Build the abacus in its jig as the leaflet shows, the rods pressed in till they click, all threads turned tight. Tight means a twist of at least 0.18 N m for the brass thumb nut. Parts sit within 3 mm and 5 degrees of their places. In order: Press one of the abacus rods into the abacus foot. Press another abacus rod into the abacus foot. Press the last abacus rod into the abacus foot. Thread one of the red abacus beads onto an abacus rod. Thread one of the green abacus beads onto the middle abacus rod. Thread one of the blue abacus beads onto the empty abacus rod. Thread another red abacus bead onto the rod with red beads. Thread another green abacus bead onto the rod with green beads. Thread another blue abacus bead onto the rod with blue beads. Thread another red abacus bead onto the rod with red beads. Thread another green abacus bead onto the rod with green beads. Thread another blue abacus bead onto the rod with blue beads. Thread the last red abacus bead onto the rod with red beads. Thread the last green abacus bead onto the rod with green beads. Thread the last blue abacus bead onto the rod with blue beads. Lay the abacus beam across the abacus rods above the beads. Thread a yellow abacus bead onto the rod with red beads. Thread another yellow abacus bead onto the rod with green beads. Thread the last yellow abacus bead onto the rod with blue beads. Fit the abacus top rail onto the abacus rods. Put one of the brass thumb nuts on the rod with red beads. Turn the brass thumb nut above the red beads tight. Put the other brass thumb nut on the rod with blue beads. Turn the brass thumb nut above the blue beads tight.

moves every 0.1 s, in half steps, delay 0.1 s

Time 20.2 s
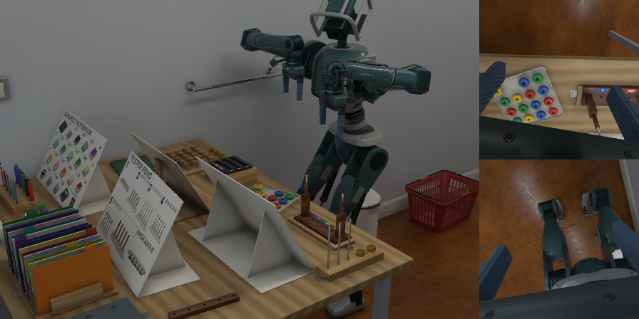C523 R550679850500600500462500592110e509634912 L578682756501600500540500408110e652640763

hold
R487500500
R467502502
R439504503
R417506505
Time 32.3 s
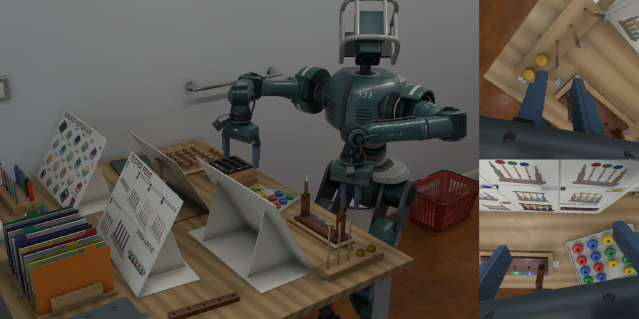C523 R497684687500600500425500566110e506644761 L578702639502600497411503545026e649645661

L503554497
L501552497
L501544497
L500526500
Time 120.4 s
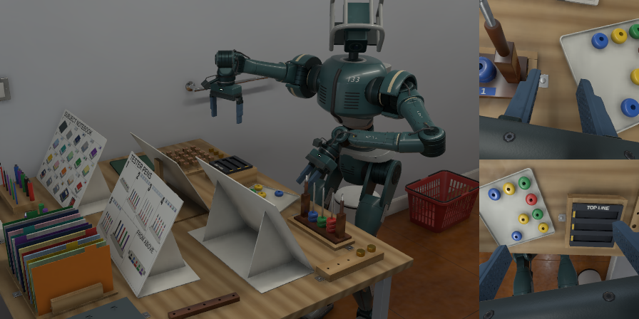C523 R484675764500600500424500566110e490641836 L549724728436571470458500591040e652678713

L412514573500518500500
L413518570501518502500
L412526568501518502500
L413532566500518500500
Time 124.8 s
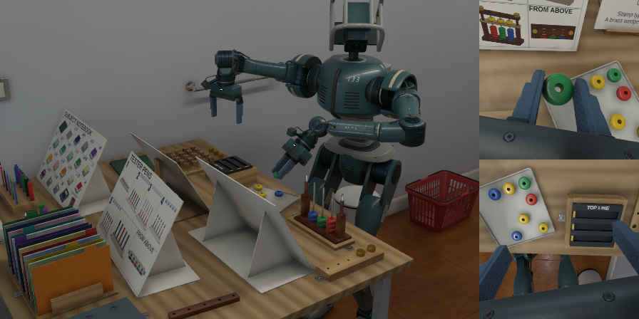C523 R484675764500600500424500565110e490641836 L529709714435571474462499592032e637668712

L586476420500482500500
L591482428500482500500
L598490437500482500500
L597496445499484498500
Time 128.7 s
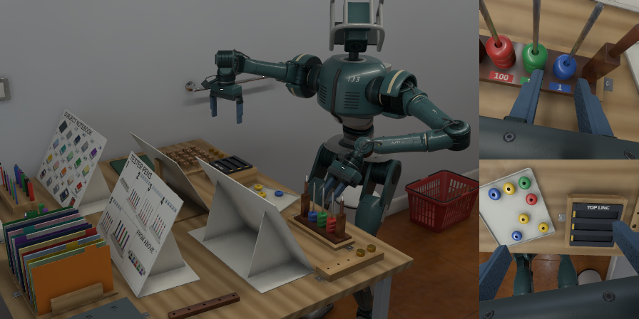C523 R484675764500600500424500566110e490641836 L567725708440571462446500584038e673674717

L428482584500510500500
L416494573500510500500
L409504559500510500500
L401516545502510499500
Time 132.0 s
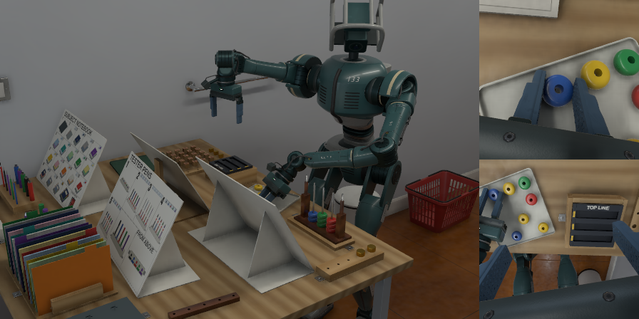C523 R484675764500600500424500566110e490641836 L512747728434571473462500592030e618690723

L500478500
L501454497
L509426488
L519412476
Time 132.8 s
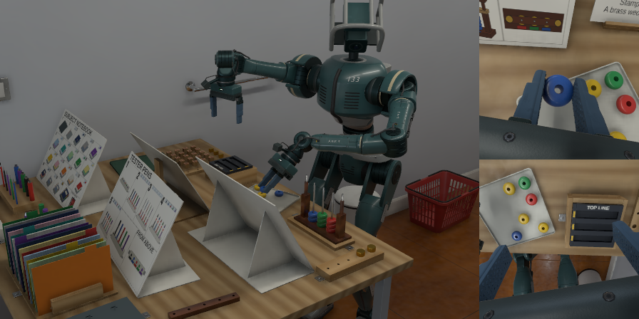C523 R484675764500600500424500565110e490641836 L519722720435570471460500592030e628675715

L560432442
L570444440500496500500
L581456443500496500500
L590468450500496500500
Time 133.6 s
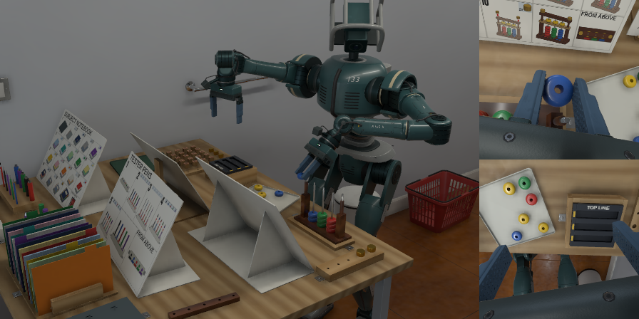C523 R484675764500600500424500565110e490641836 L549704701436570468455500589030e659666712

L532500495502498499500
L512500498
hold
hold
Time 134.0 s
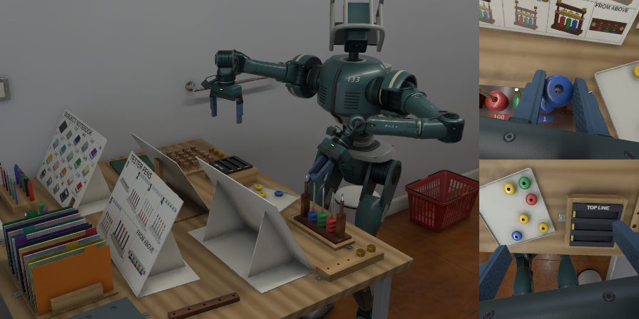C523 R484675764500600500424500566110e490641836 L558704699437571468454499589030e668666714

L497512499
L495524498497500499500
L495528498
L497524499
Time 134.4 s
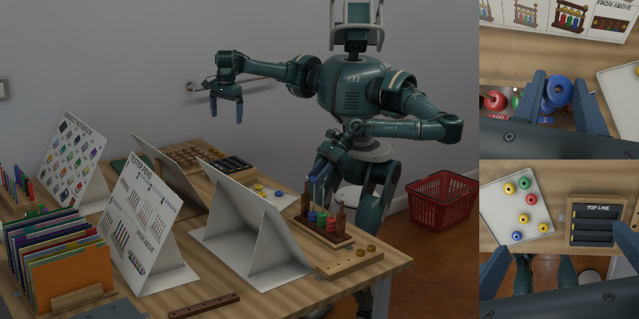C523 R484675764500600500424500565110e490641836 L557707699437571467454500589030e667666714

L500524500
L500528500
L499542498
L499554498
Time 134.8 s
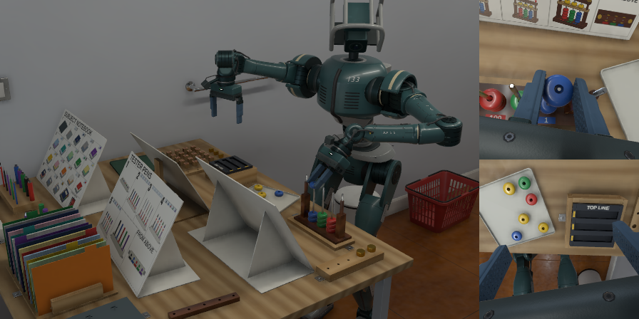C523 R484675764500600500424500565110e490641836 L557712699437571467454501589030e666668714

L500566500
L499568498
L499566498
L499556498501498502500
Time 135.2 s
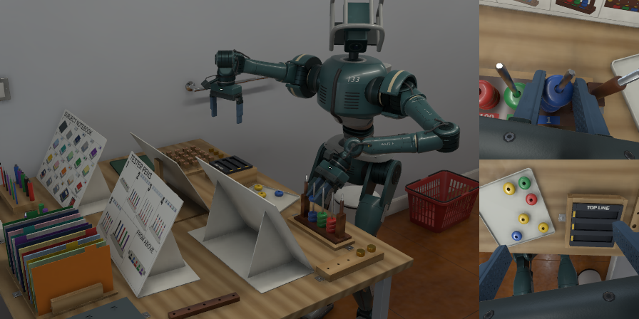C523 R484675764500600500424500565110e490641836 L557727699437571467454501589030e665675714

L499546498
L499536498500500500510
L499522498499500498505
hold
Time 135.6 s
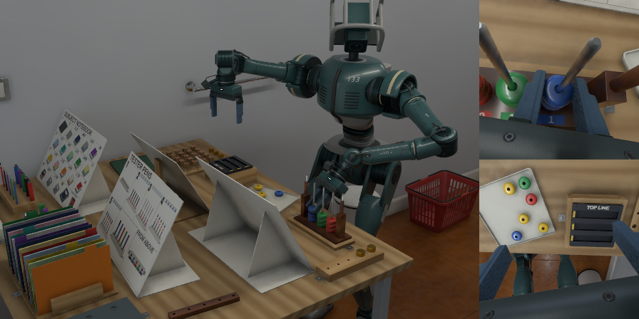C523 R484675764500600500424500565110e490641836 L557735699437571467454500589030e665678715

L499500498500500500500
hold
hold
hold
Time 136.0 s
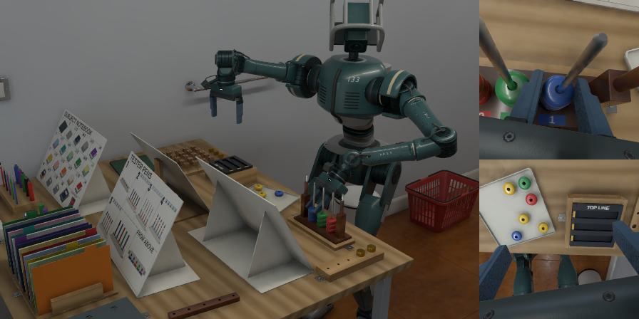C523 R484675764500600500424500566110e490641836 L557735699437571467454500589035e665678715

hold
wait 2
L519490512
L537478525
L537466550500504500500
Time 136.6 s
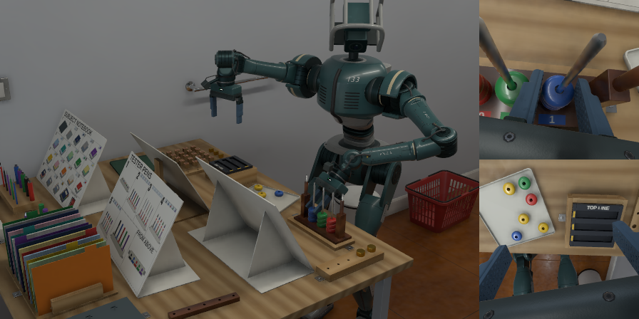C523 R484675764500600500424500566110e490641836 L559734701437571467454500589035e668677716

L519460574500508500500
L484460591500514500500
L453466592500516500505e448498485
L425478587500516500500
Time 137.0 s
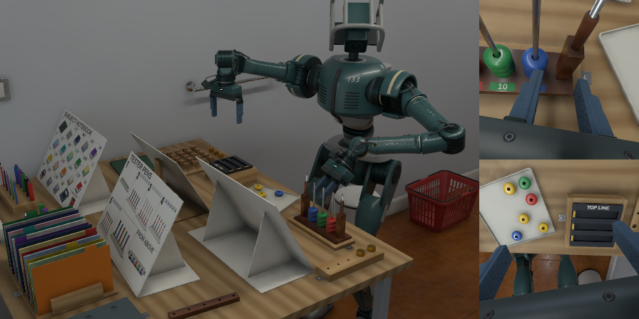C523 R484675764500600500424500565110e490641836 L562726713435570470459500591035e670676716

L412488579500514500500
L404498569500514500500
L400504560500514500500
L397514557502514499500
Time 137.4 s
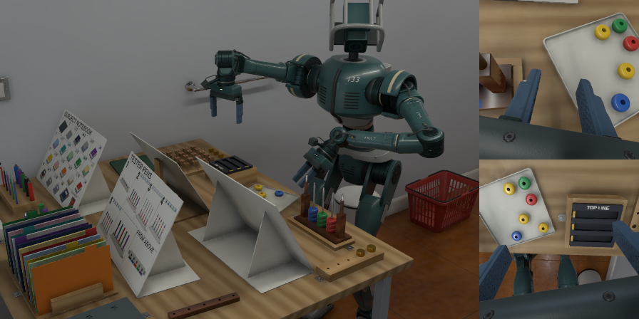C523 R484675764500600500424500566110e490641836 L544723730433570477468500595040e650678713

L397522555502512499500
L395532551500512500500
L399538545498512501500
L402544542500512500500
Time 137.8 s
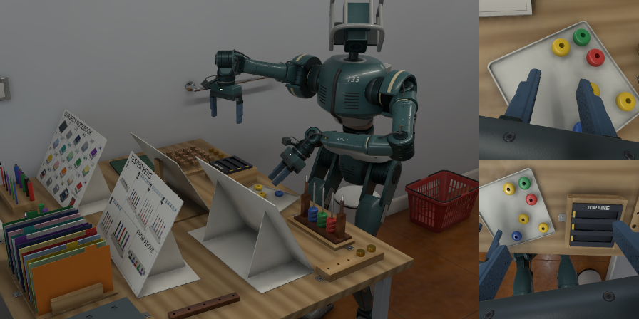C523 R484675764500600500424500566110e490641836 L523728741431571484477500597040e628682717

L407546538500512500500
L420540531501510502500
L441530524501506502500
L470518511
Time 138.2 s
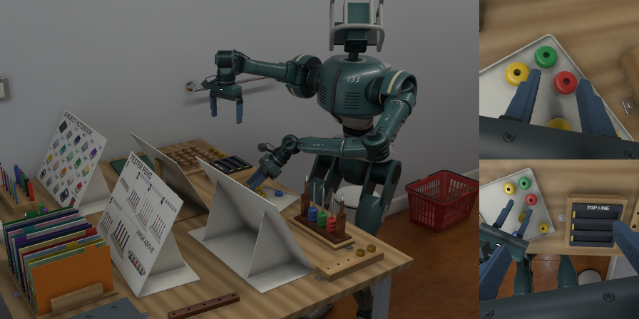C523 R484675764500600500424500565110e490641836 L504736749430571490485500599040e610686725

hold
hold
hold
L500500500
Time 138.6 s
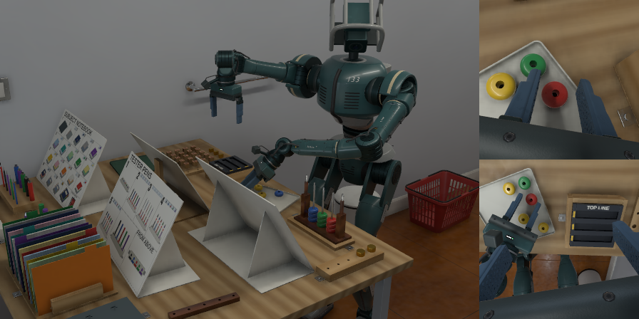C523 R484675764500600500424500565110e490641836 L500739751430571490486500599040e607687728

hold
L500506500
L498518501
L498528501500502500500
L498528501
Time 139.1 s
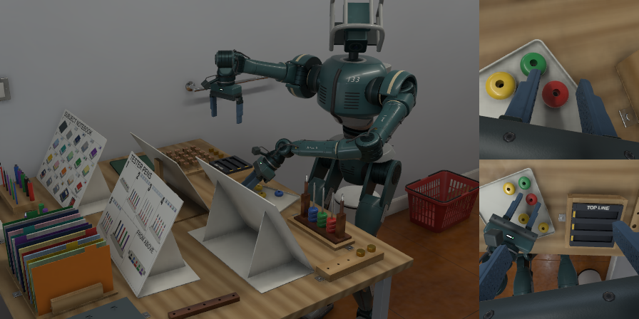C523 R484675764500600500424500565110e490641836 L500741751430571490486500599040e607689729

L500524500
L500524500
L500520500
hold
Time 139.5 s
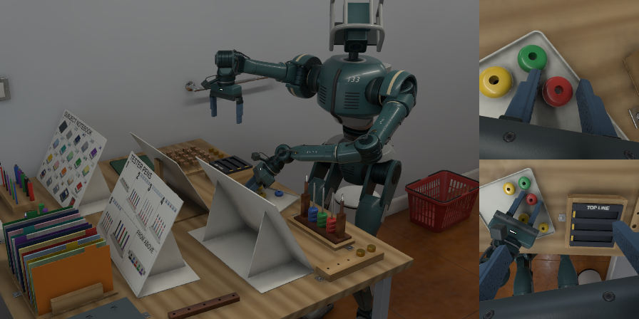C523 R484675764500600500424500565110e490641836 L499746751430571491487500599040e607690730

hold
hold
L501500502500500500485
hold
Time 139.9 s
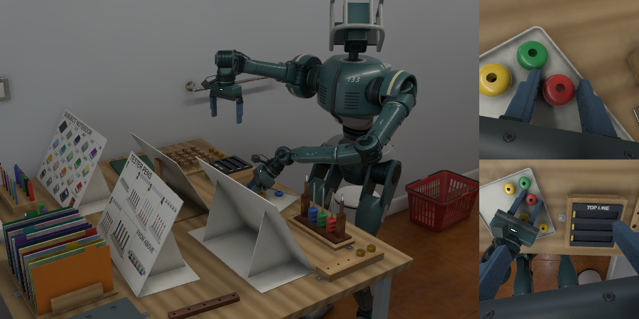C523 R484675764500600500424500565110e490641836 L499747751430571491487500599040e607691730

L500500500
hold
hold
L500500500500500500492
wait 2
L500476500
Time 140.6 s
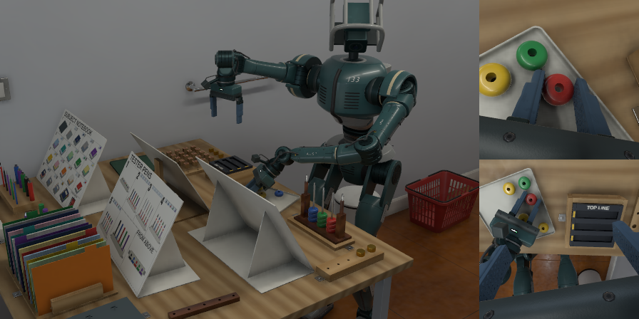C523 R484675764500600500424500565110e490641836 L500747751430571491487500599032e607691730

L503452497500498500500
L516428479500494500500
L531422461500490500500
L545422443500486500500
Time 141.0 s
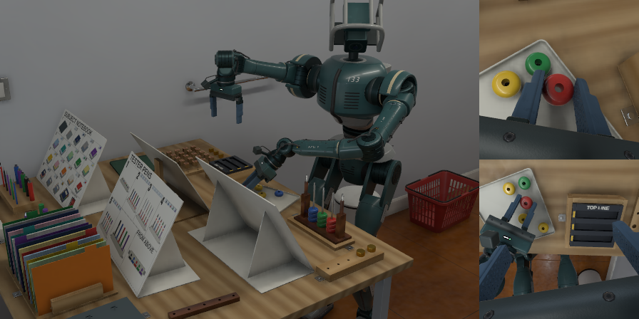C523 R484675764500600500424500566110e490641836 L502736748430570489484500599032e608687727

L553430434500484500500
L557436424500484500500
L561444422499484498500
L564448419500482500500
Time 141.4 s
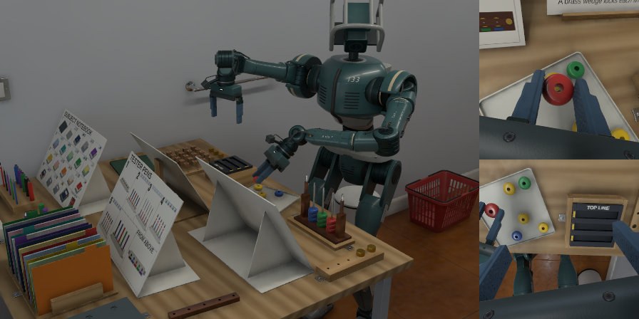C523 R484675764500600500424500565110e490641836 L513722734431570481474500596032e619679719

L564454419500482500500
L565458417500482500500
L568460418499482498500
L570462417500482500500
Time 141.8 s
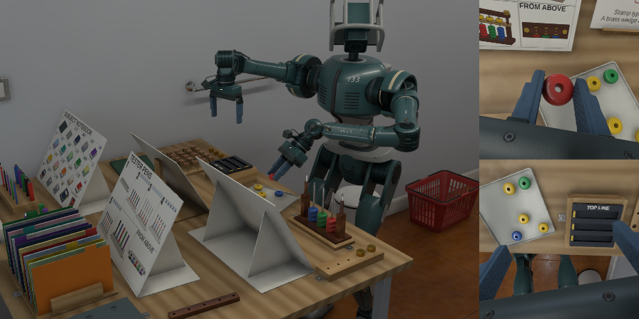C523 R484675764500600500424500565110e490641836 L526712717435570472461500592032e633673713

L572466418500482500500
L576472421500482500500
L582476421500482500500
L585482424500482500500
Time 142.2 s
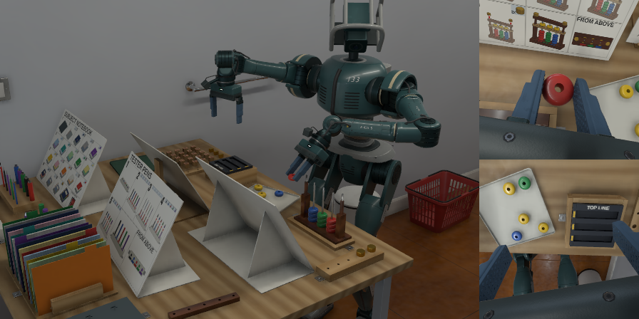C523 R484675764500600500424500565110e490641836 L542706701439570464450500586032e648668711

L588486427500480500500
L591494435499482498500
L589500442501482497500
L575502454502486499500
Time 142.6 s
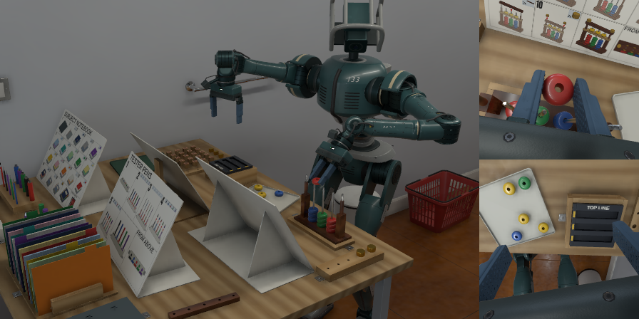C523 R484675764500600500424500565110e490641836 L560703686444571457439500579032e664666713

L556502467500490500500
L529502481500494500500
L510502492
hold
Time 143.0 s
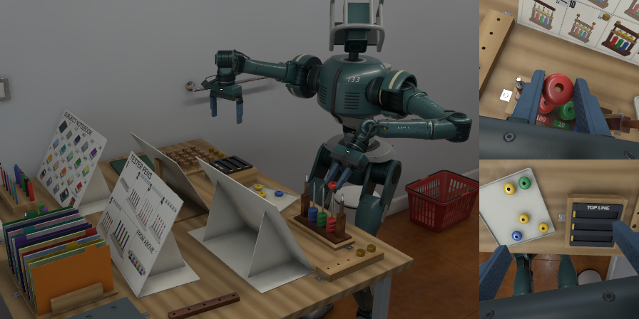C523 R484675764500600500424500566110e490641836 L570704680447571453434500575032e674666716

L500500500
L500500500
L500508500
L500516500
L500522500
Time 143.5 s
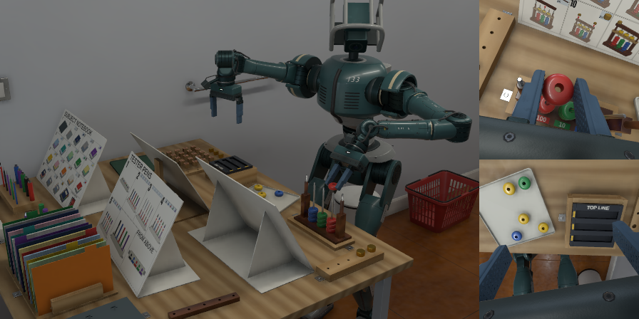C523 R484675764500600500424500566110e490641836 L570705680447571453434500575032e674666716

L500520500
L498520501
L497522499
L499530498
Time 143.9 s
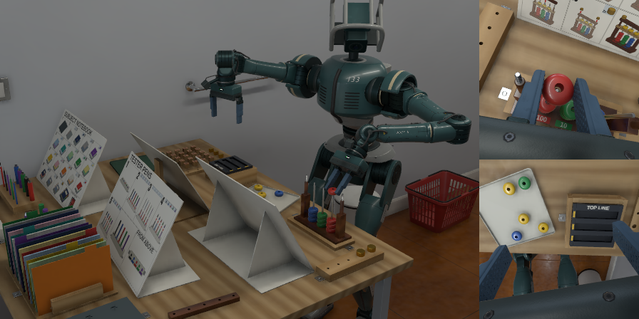C523 R484675764500600500424500565110e490641836 L570709680447571453434500575032e674667716

L500540500
L500554500
L500564500
L499564498
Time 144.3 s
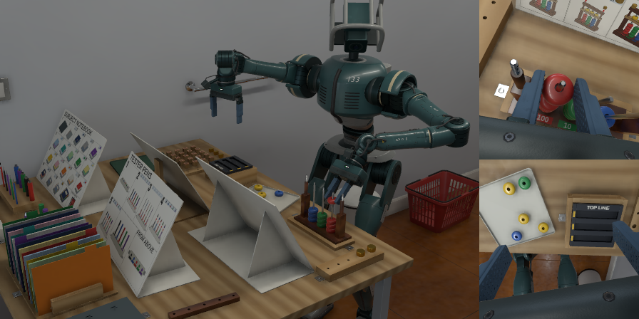C523 R484675764500600500424500565110e490641836 L570718680447571454434500575032e674670716

L499554498
L499544498
L499536498498500501510
L499520498500500500503
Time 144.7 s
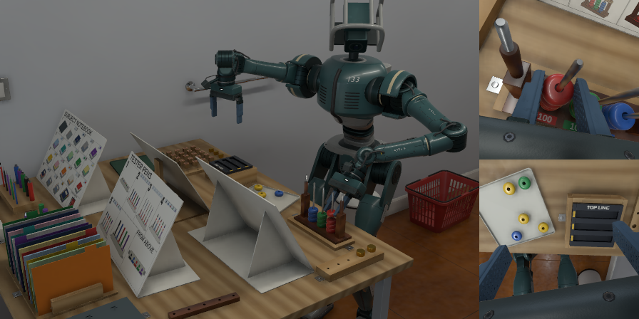C523 R484675764500600500424500565110e490641836 L570729680447571453434500575032e672674716

hold
L500500500
hold
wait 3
L516490515
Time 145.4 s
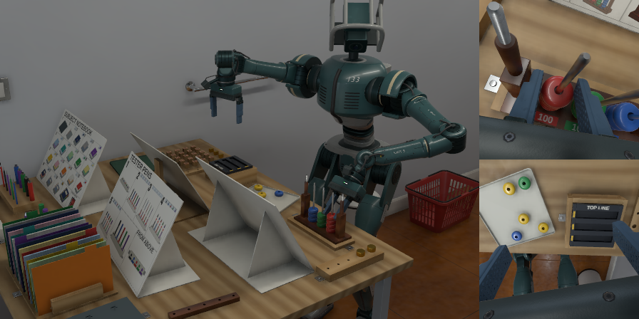C523 R484675764500600500424500566110e490641836 L570731680447571454434500575035e672675717

L531480533
L529472557498502501500
L510470579500506500500
L479474593500512500500
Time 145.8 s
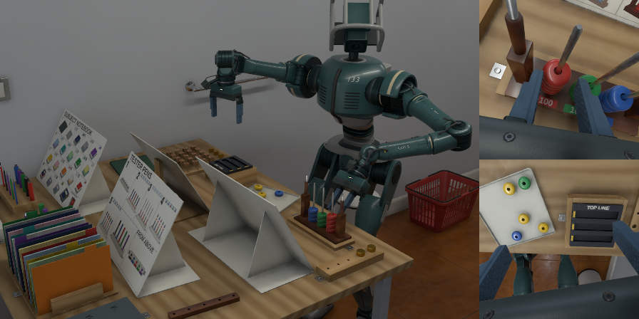C523 R484675764500600500424500565110e490641836 L575726689446570454435500576035e678673719

L453478598500514500500e465502485
L437484595500516500500
L430488594500516500504
L423492588500516500500
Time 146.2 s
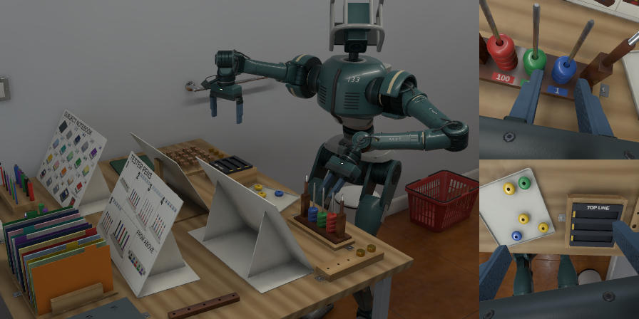C523 R484675764500600500424500566110e490641836 L567722706442570458442500581035e672674716

L416496580500518500500
L408500568500518500500
L402504559502516499500
L398510552502516499500
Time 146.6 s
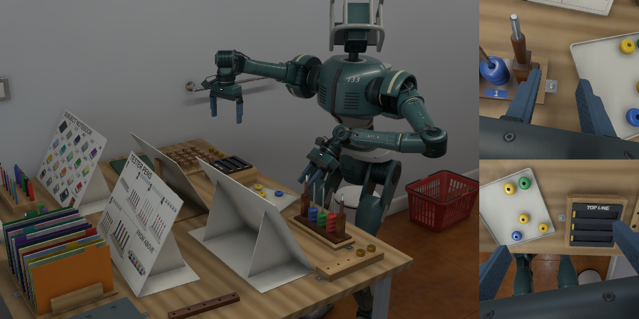C523 R484675764500600500424500566110e490641836 L547721724437570467453500588039e648679713

L394514547500518500500
L394522541500518500500
L392528537500516500500
L395534532501516502500
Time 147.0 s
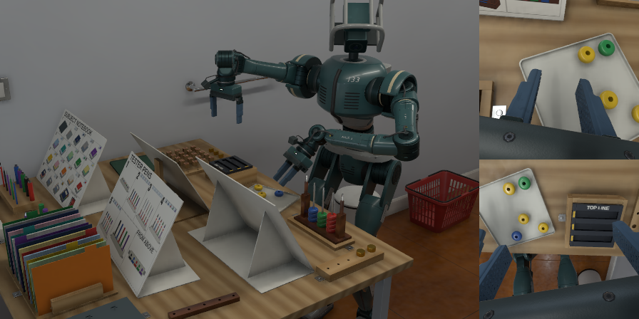C523 R484675764500600500424500565110e490641836 L528724733435571474463500593039e632682715

L395538528501518502500
L399544522500518500500
L403544520500516500500
L421538516501514502500
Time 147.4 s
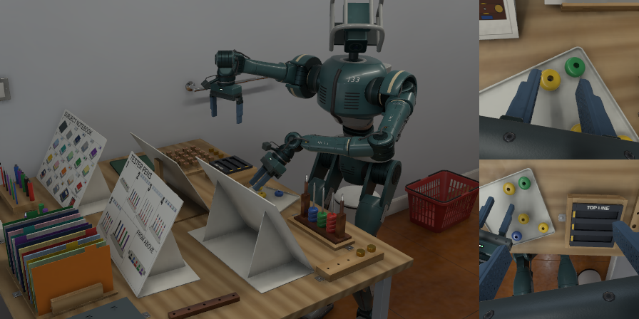C523 R484675764500600500424500565110e490641836 L503734740432571483476500597039e609685725

L442528510501510502500
L469516503
L489506500
hold
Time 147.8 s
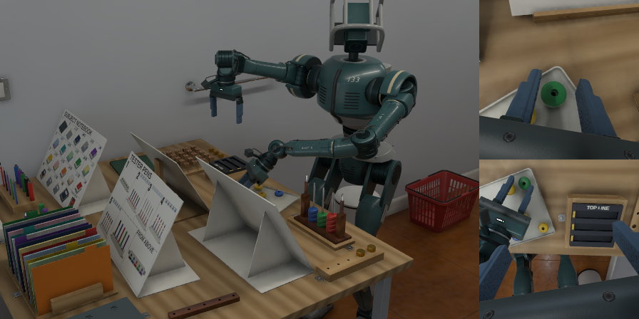C523 R484675764500600500424500565110e490641836 L493738742431571487481500598039e603686730

hold
hold
hold
L499502498
hold
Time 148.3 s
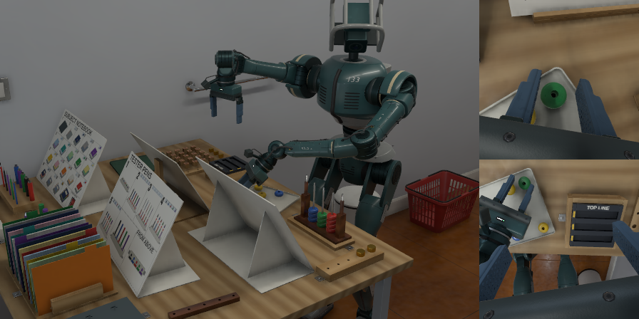C523 R484675764500600500424500565110e490641836 L493738741431571487481500598039e603686730

L500502500
hold
hold
L502512499
L502524499498502501500
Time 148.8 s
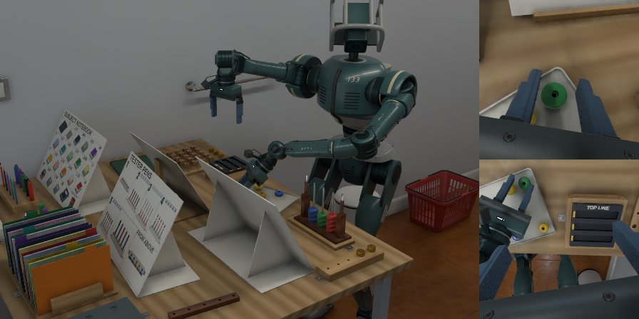C523 R484675764500600500424500565110e490641836 L493739741431571487481500598039e603687730

L501530502
L500526500500500500500
L500524500
L500524500
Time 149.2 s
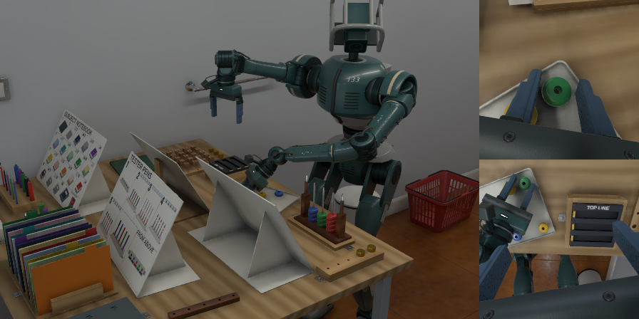C523 R484675764500600500424500566110e490641836 L493744741431571487482500598039e603689731

hold
L500506500
L500500500
L500500500500500500486
hold
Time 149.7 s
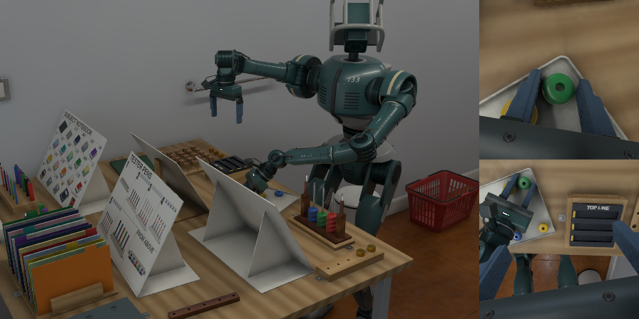C523 R484675764500600500424500565110e490641836 L493747742430571487482500598039e603690732

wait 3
L500500500500500500492
hold
hold
L500476500
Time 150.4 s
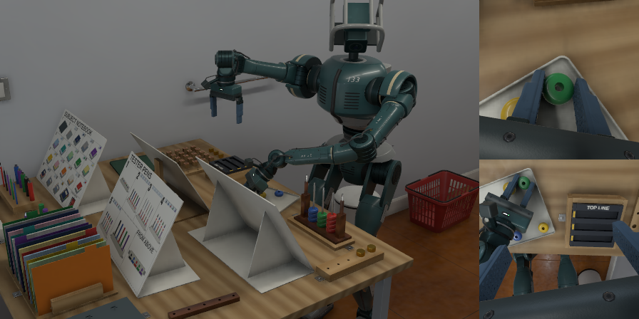C523 R484675764500600500424500565110e490641836 L493747742430571487482500598032e603690732

L503452497
L519432482500498500500
L538426465500494500500
L554426449500490500500
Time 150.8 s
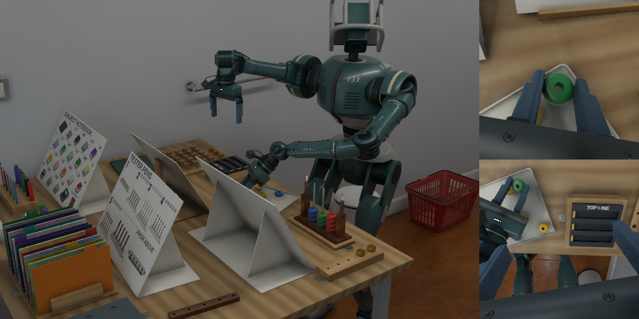C523 R484675764500600500424500566110e490641836 L496737739431571486481500598032e604686729

L565432438500486500500
L570440434500486500500
L570442434500486500500
L573444433500488500500
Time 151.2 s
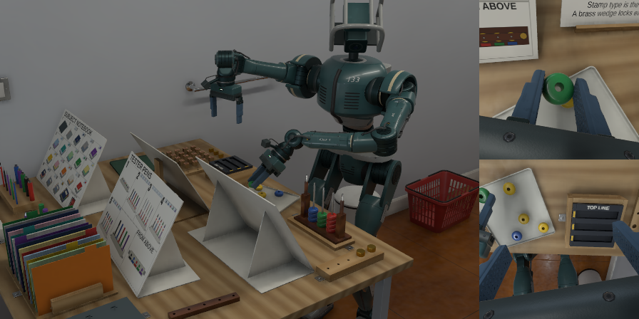C523 R484675764500600500424500565110e490641836 L511721725432570479470500596032e621677718

L578450433499488498500
L582454432499486498500
L582458434500486500500
L584462433502486499500
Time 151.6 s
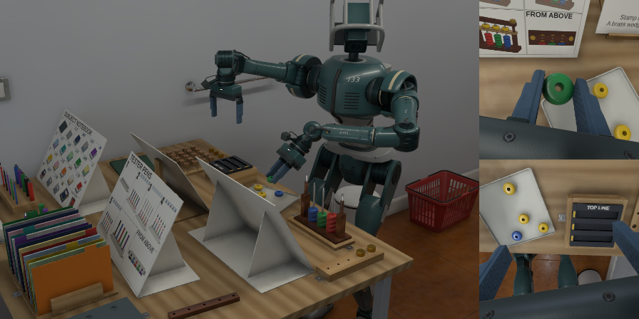C523 R484675764500600500424500565110e490641836 L527712711435570472462500592032e637672712

L587468436502486499500
L591474439500484500500
L594480442500484500500
L596486448500484500500
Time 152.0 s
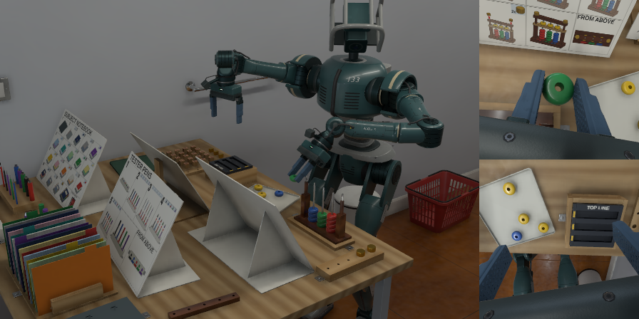C523 R484675764500600500424500565110e490641836 L543706700437570467453500588032e651669711

L595490452500486500500
L579494460499488498500
L559496470499490498500
L529498485
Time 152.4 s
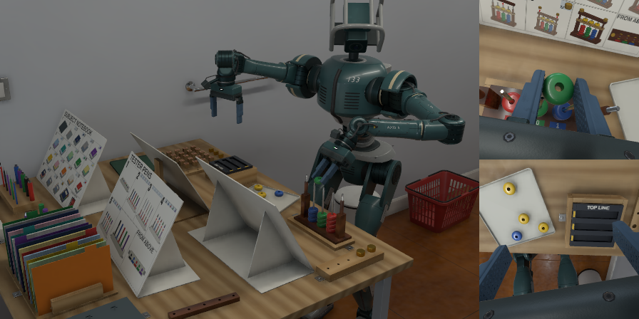C523 R484675764500600500424500565110e490641836 L561704691441571461445500583032e668667714

L511500494
hold
hold
L500510500
L500518500
